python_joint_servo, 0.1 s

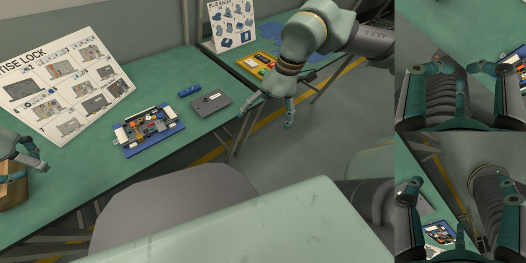R joints 104 71 -92 130 -119 118 56, 353 -332 168, 0 0 -100, -81 59 0, 142, tips 0 -82 147, 71 41 147, -71 41 146. L joints 97 71 -83 131 -121 122 21, 348 326 170, 0 0 -100, 100 4 0, 25, tips 0 21 132, 18 -10 133, -18 -10 133. Torso joints 313. Base. Camera 93 -23 537, 54 -17 -82, -29 -96 0
right.servo_j([1.820, 1.240, -1.607, 2.268, -2.076, 2.056, 0.975])
right.gripper.move(0.142)
right.move_thumb(0.000, -0.082, 0.147)
right.move_index(0.071, 0.041, 0.147)
right.move_middle(-0.071, 0.041, 0.146)
left.servo_j([1.701, 1.240, -1.456, 2.284, -2.116, 2.130, 0.364])
left.gripper.move(0.025)
left.move_thumb(0.000, 0.021, 0.132)
left.move_index(0.018, -0.010, 0.133)
left.move_middle(-0.018, -0.010, 0.133)
torso.move(0.313)
base.move(0.000, 0.000, 0.000)

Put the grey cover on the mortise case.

right.servo_j([1.821, 1.239, -1.606, 2.272, -2.076, 2.058, 0.980])
right.move_index(0.071, 0.041, 0.146)
left.servo_j([1.701, 1.244, -1.456, 2.285, -2.115, 2.130, 0.361])
left.move_middle(-0.017, -0.009, 0.133)
base.move(0.028, -0.037, 0.102)
